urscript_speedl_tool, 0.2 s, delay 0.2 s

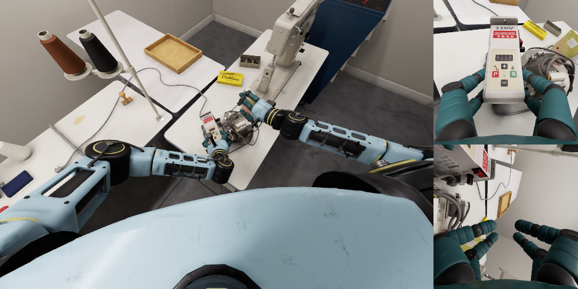R 93 471 406, -65 32 69, -37 -92 8, 24, tips 19 -20 109, 19 20 109, -19 21 131, -19 -21 132. L 0 603 314, -7 58 81, 90 -31 30, 49, tips 18 29 131, 19 -35 131, -19 -35 131, -19 29 130. Base. Head -12 65. Camera 715, 0 90 43, 100 0 0

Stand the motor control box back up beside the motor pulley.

speedl(in_tool([-0.080, 0.003, -0.012, -0.20, -0.63, 1.31]), a=5) # right
rq_move(201) # right
set_thumb([0.000, 0.000, 0.000]) # right
set_index([0.000, 0.000, 0.000]) # right
set_middle([0.000, 0.000, 0.000]) # right
set_ring([0.000, 0.000, 0.000]) # right
speedl(in_tool([-0.013, 0.038, 0.026, 0.18, -0.05, 0.25]), a=5) # left
rq_move(178) # left
set_thumb([0.000, 0.000, 0.000]) # left
set_index([0.000, 0.000, 0.000]) # left
set_middle([0.000, 0.007, -0.005]) # left
set_ring([0.000, 0.000, 0.000]) # left
set_base([0.000, 0.000, 0.00])
set_head([0.00, 0.00])
